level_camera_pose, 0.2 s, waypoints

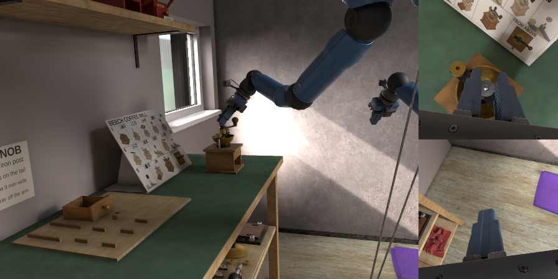R 665 239 1523, -9 71 70, 99 -1 13, 0. L 40 209 1550, -66 74 -13, -19 0 98, 21. Base. Camera 1219, -1 18 98, 100 6 0
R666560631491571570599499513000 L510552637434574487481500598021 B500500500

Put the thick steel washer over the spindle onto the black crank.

R666560631491571570599499513001 L510552637434574487481500598000
